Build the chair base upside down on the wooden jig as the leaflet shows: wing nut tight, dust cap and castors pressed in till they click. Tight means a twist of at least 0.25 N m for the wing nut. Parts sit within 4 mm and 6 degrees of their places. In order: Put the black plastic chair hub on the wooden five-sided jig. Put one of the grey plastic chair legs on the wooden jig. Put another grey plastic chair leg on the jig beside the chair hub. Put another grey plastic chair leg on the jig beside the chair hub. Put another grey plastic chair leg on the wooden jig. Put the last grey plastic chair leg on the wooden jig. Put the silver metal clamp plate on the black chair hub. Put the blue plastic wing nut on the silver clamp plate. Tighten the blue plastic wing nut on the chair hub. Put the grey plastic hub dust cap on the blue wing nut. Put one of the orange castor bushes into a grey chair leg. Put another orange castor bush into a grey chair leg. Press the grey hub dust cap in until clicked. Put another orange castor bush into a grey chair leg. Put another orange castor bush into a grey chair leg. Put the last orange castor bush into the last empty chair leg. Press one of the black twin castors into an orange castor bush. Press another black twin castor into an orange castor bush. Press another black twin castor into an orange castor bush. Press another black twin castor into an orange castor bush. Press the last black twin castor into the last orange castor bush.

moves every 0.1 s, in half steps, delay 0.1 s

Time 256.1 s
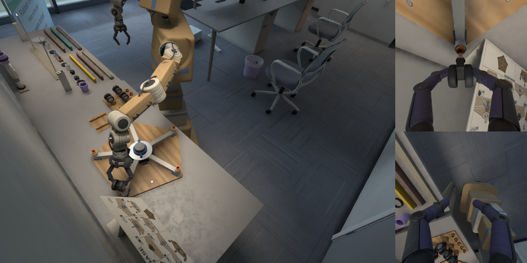C550 R373719646500600500595500532046t500469646i500531647e397633691 L431732363493592460599501483039t500527645i500471646e465655435

L502526501
L502522504
L502516504
L502514501
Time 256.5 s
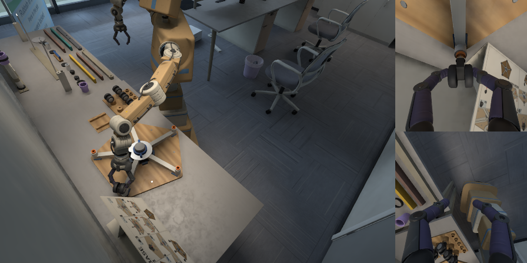C550 R373719646500600500595500532046t500469646i500531647e397633691 L431739362492592461599502483039t500527645i500471646e464658435

L502514501
L502514501t500466484i500551470
L500518500
Lt500465484i500551472
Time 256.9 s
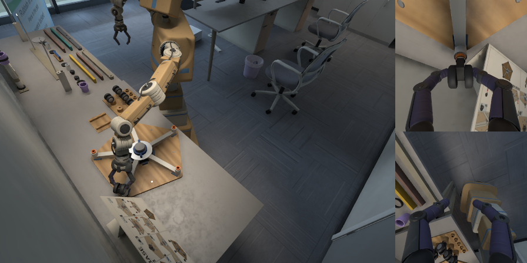C550 R374719646500600500595500532046t500469646i500531647e397633691 L431740362492591460599502484039t500527645i500471645e463660435

L503514499
L503504502
L504494505
L504490505
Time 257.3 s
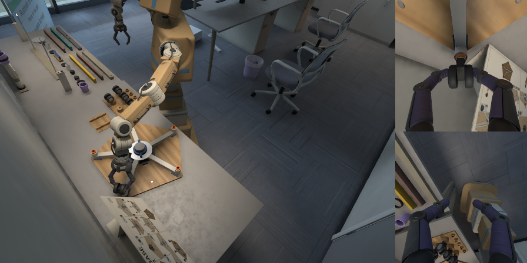C550 R373719646500600500595500532046t500469646i500531647e397633690 L431740363492591460599502484039t500528645i500471645e463660435

L502488504
L501488505
hold
hold
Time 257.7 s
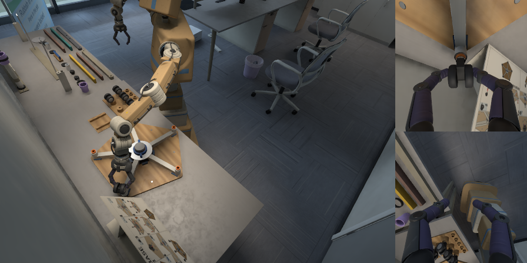C550 R373719646500600500595500532046t500469646i500531647e397633691 L431740363492592461599502483039t500528645i500471646e465659435

L502492504
Lt500472489i500541482
L502494504t500490497i500515496
L502498504t500501500i500499500
Lt500503500i500497500
Lt500505500i500496500
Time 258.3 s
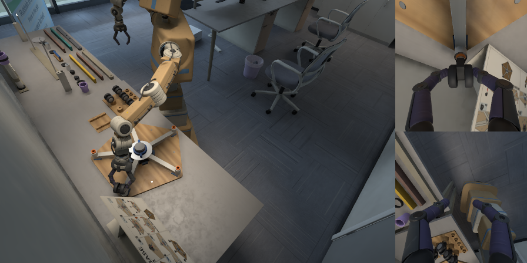C550 R373719646500600500595500532046t500469646i500531647e397633691 L431740363492592461599502483043t500529645i500469646e465659435

Lt500513500i500488500
Lt500512501
Lt500508501i500492500
hold
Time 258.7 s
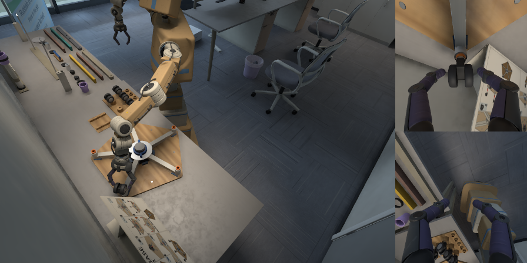C550 R373719646500600500595500532046t500469646i500531647e397633691 L431740363492592461599502483066t500541646i500459646e465659435

L502484504
L500464507
L486454527501502498500
L470452554504506498500
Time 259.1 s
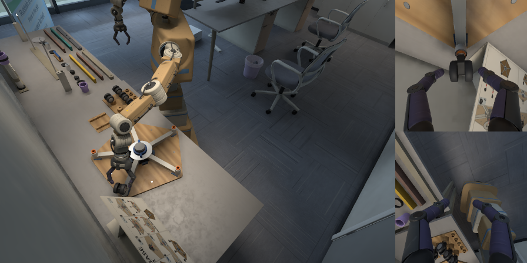C550 R373719646500600500595500532046t500469646i500531647e397633691 L430735364492592461599502483068t500542646i500458646e466658435

L454454582504510498500
L445466600505512496500
L443476608505512496500
L441480612505512496500
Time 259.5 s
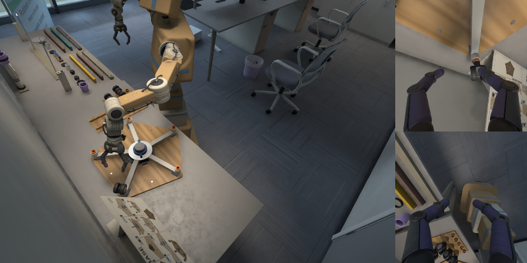C550 R373719646500600500595500532046t500469646i500531647e397633691 L420727382491593464597500476068t500542646i500458646e471653434

L443484617508512495500
L447490617508512495500e457480510
L449492618508514495500e450470514
L448492623508514495500e444460520
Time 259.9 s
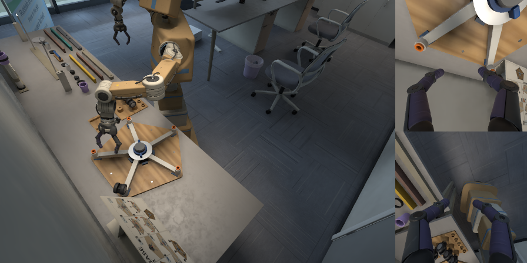C550 R373719646500600500595500532046t500469646i500531647e397633691 L407725407490594467594498467068t500542646i500458646e466650435

L452494620506512497500e439464524
L454496621506512497500e436466530
L457498623508514495500e430470535
L460498623508514495500e429472542
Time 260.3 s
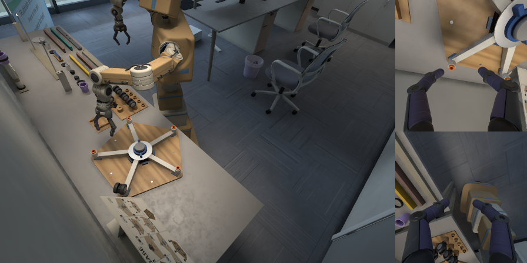C550 R373719646500600500595500532046t500469646i500531647e397633691 L396724433490595471590497457068t500542646i500458646e454642440

L461500625508514498500e429468549
L463500625508514498500e432474553
L469500623506512497500e432486555
L470502626506512497500e431486566
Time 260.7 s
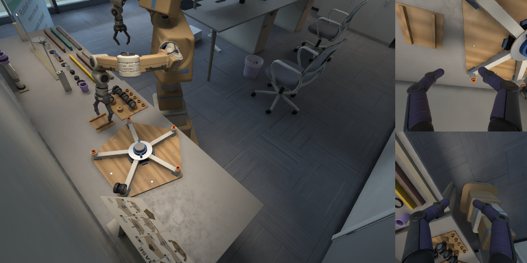C550 R373719646500600500595500532046t500469646i500531647e397633691 L387724460489597476585497448068t500542646i500458646e439636450

L472504623506514497500e437484572
L472504625506514497500e439490576
L475506620508514498500e445502574
L479510622507514500500
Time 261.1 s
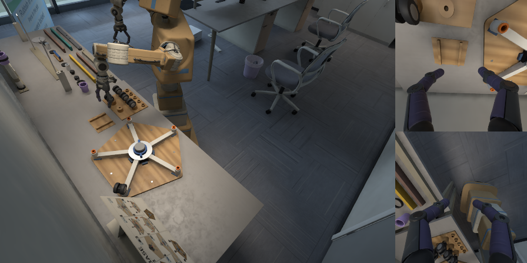C550 R373719646500600500595500532046t500469646i500531647e397633691 L381725484489597480581497441068t500542646i500458646e424632466

L482514622505514499500
L484518618505512499500
L487524604504510500500
L492528584504510500500
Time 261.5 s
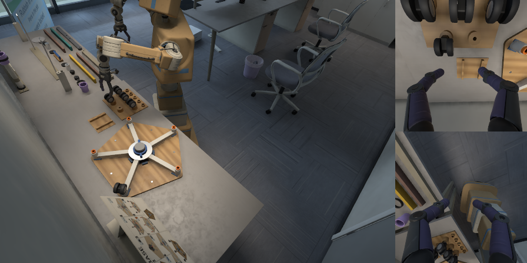C550 R373719646500600500595500532046t500469646i500531647e397633691 L377729511489598485574498433068t500542646i500458646e414636484

L496530558504508500500e484522544
L498530531e490518529
L501520514
hold
